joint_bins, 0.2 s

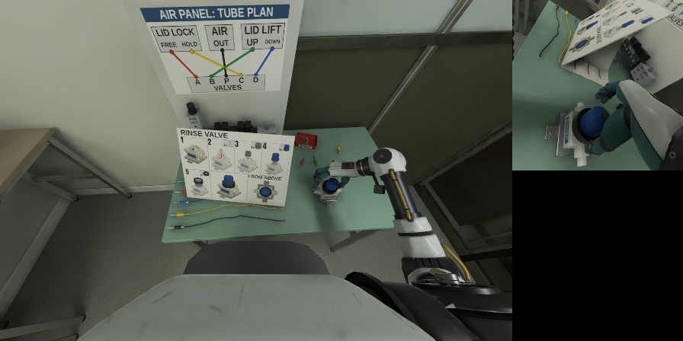R joints 7 39 100 81 -84 -58, 412 -296 922, 0 15 -99, 35 93 14, 81, tips 7 -2 123, 24 93 126, 6 93 125, -10 40 66, -21 39 59. Torso joints 442. Base. Camera 65 -9 1533, 56 1 -83, 0 -100 -1

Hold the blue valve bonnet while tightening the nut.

122 128 138 126 119 121 222 131 128 127 128 128 128 128 128 128 128 128 128 128 128 128 128 128 128 128
